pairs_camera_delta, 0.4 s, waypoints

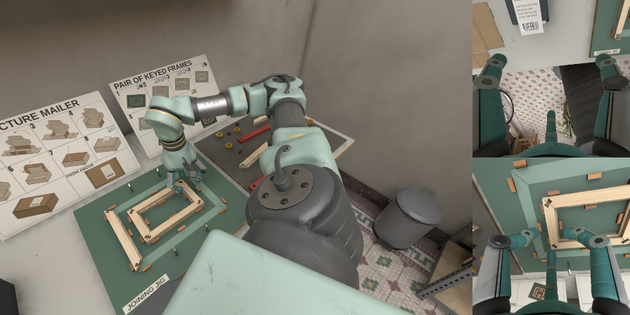R -151 69 671, 4 69 72, -100 8 -2, 46, tips 0 -31 147, 27 16 147, -27 16 146. L -417 233 246, 0 72 70, 42 -63 65, 142, tips 0 82 147, 71 -41 147, -71 -41 147. Base. Head -65 44. Camera 619, 0 -71 -70

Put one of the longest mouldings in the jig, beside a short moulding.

R: position x=+125 y=-77 z=+79 rotation rx=-0.1 ry=+15.4 rz=+17.4 grip=+1 thumb thumb_x=+0 thumb_y=-1 thumb_z=+0 index index_x=+0 index_y=+0 index_z=+0 middle middle_x=+1 middle_y=+0 middle_z=+0 | L: position x=+0 y=+0 z=+0 | base forward=+0 left=+0 turn_left=+0.0
